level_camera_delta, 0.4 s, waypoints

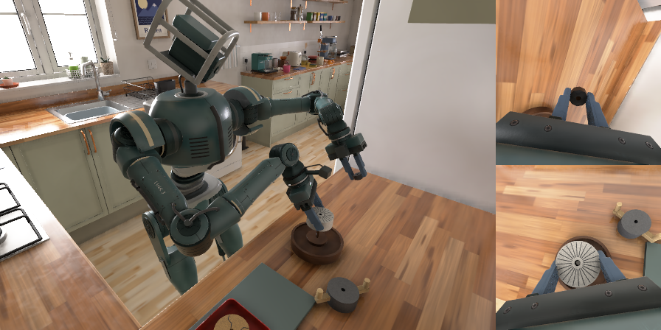R 203 489 613, 52 84 -17, -32 0 -95, 66. L 351 435 764, 45 83 -32, 68 -55 -48, 29. Base. Camera 596, 0 47 88, 100 0 0

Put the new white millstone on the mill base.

R499544500500500500490 L500500500500500500471 B500500500
